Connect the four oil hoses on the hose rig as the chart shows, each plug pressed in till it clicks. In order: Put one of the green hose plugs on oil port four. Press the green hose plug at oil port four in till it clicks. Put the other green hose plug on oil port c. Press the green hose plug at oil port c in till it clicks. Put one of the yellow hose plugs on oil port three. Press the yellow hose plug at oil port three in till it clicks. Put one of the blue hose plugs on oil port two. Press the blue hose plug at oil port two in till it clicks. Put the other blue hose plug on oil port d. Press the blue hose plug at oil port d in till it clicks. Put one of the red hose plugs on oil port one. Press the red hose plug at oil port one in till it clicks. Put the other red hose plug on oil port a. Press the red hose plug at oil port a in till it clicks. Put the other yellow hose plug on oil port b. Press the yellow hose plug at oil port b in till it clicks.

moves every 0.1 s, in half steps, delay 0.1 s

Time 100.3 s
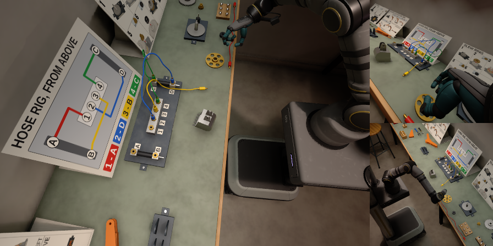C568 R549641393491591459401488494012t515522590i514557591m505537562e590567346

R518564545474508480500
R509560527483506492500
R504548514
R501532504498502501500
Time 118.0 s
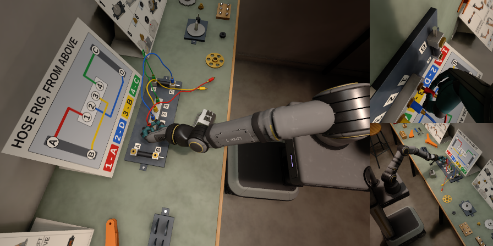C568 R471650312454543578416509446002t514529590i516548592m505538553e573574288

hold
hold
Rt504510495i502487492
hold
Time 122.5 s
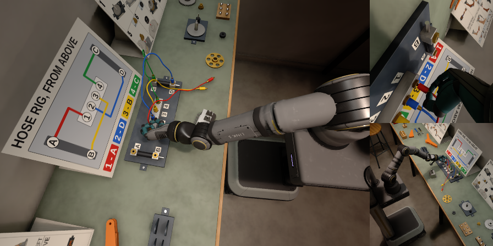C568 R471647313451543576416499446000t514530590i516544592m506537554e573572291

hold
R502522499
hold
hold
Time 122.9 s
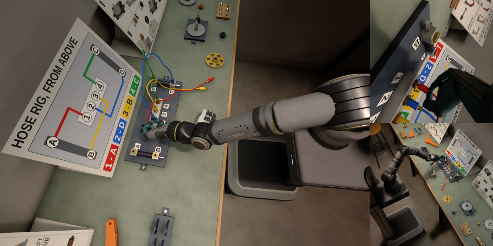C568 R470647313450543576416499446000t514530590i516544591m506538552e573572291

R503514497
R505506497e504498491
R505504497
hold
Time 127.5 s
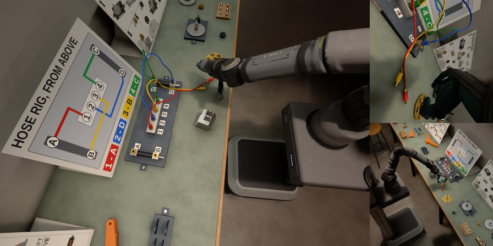C568 R527646365530584544418500557016t514519590i514560591m505536562e588554304

R501520502
R500508500500500500500
R500502500
hold
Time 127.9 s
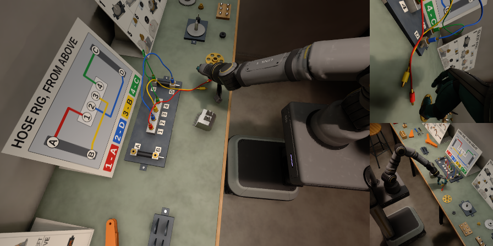C568 R527651366530585544418500557016t514519590i514560591m505536562e584556302

hold
R503508503
R506516507
R509532512
R512542515
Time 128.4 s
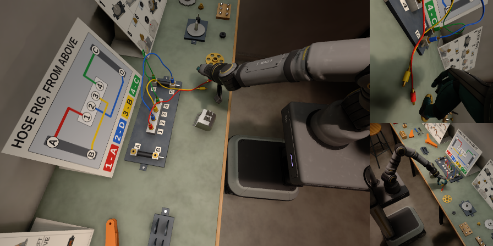C568 R527652366530585544418500557016t514519590i514560591m505536562e584557302

R514548515500498500500
R512546513
R509540510
R504532507
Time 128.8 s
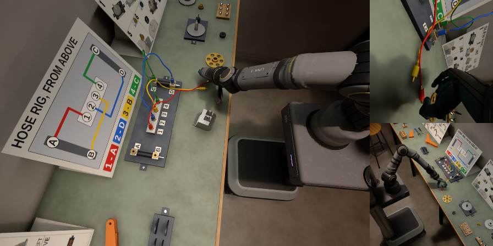C568 R529660369530585544418500557016t514519590i514560591m505536562e579562299

R503524505
R501516504
hold
hold
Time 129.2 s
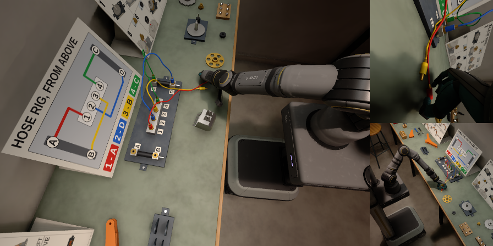C568 R530665370530585544417500556016t514519590i514560591m505536562e575567297

hold
Rt500503500i500497500
Rt501505500i501495500
R500500500
Rt500503500i500495500
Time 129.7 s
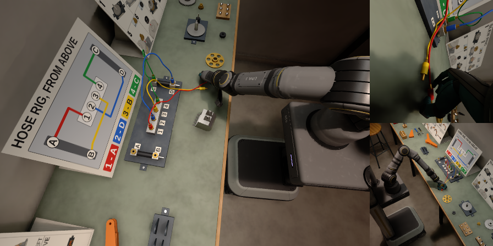C568 R530665370530585544417500556012t514522591i514557591m505536562e575567296

Ri500495500
Rt500501500i501495500
Rt500502500i501495500
Rt500503500i500495500
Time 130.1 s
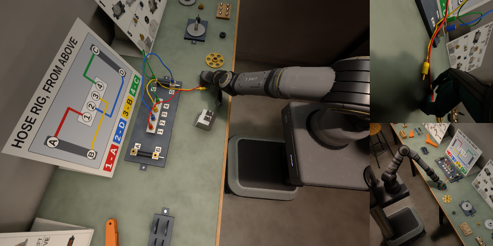C568 R530665370530585544417500556006t515525591i515551592m505536562e575567296

Rt500500499i500499499
Rt501504497i501496497m500500499
Rt501508496i502493496m500500497
Rt501506498i501495498
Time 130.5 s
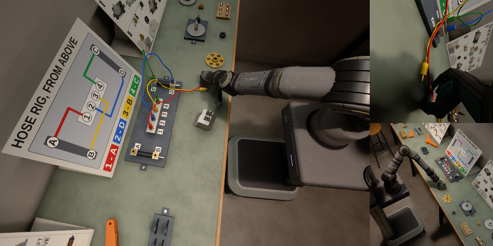C568 R530665370530585544417500556005t515525590i515549591m505536562e575567296

Ri500496499m500500497
Rm500500497
hold
Rm500500497
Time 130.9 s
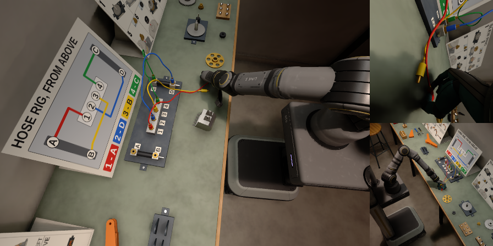C568 R530665370530585544417500556003t515526590i515548591m506536558e575567296

hold
hold
R501492502m500500498
R500482500
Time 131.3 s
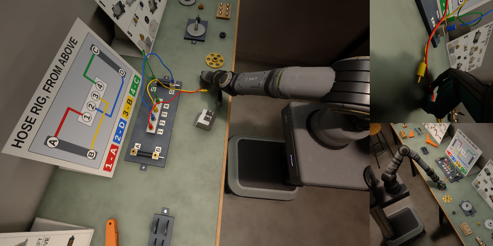C568 R530665370530585544417500556003t515527590i515548591m506536555e575567296

R498464501499500502500
R498446499497500503500m500501499
R492422494490500511500
R489402488482500517500
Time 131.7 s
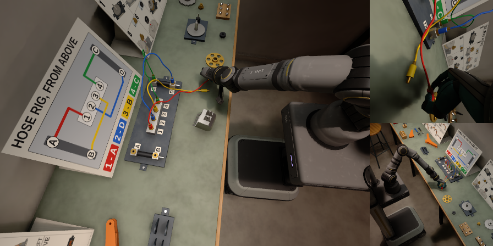C568 R530659369529586543417499556003t515527590i515548591m506537553e578562299

R482384480470496526500
R476376471459492531500t501506498i501494498
R469382454449486536500t501507497i501493497
R461392438446484537500t501509496i502492496
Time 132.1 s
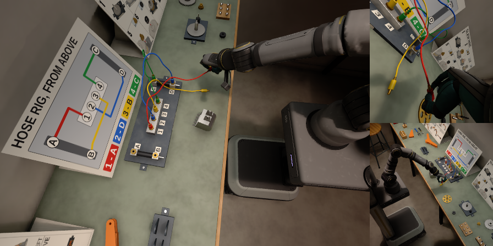C568 R526640365514596526416497555003t515527590i515548591m506537553e595549309

R451410416444482537500t501511495i502491495
R444428397441484536500i502490495
R439444384438488533500t502512494i501490494
R435454376440494530500
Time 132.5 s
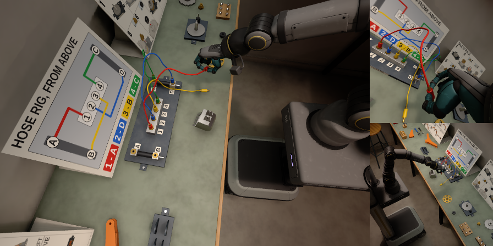C568 R518625349493600493412497548002t514527590i518547591m506537553e609544315

R432466373443504527500
R427476372447514526500
R426492373451526525500
R424502375457534526500
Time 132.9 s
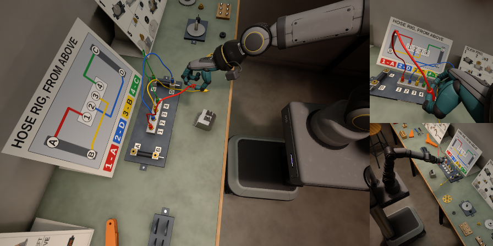C568 R506619326476590463414499551002t514527590i516547591m506537553e610544315

R431510392467536523500
R440512412476534519500
R446512429482532517500
R446516434486534518500
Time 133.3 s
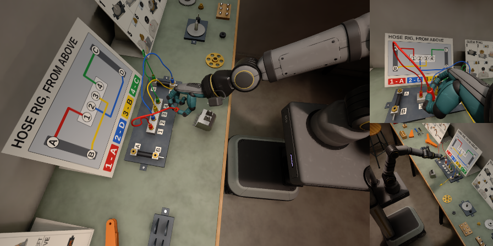C568 R494620308457577453426501568002t514527590i516547591m506537553e603546311

R429528434485542522500e438538406
R408542433484548527500e420560399
R392560443485550531500
R389572454487546530500
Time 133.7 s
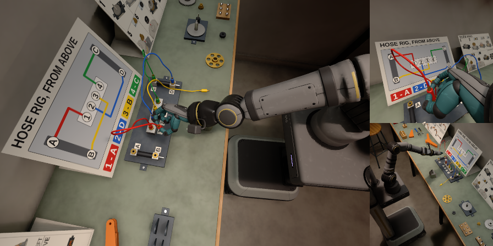C568 R481625297437566459445500584002t514527590i516547591m506537553e593551296

R396582467489536528500
R413584475490526523500
R434578484490514517500
R454566489
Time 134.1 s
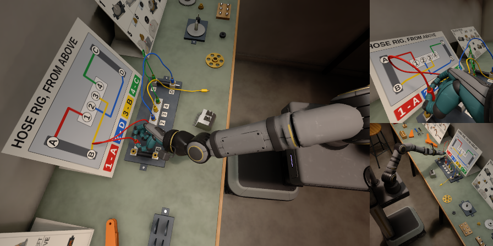C568 R463638290420552470464499593002t514527590i516547591m506537553e577569285

R472550495
R485534498499502502500
Rt504509496i501492496
Rt503506498i500496498m500501499
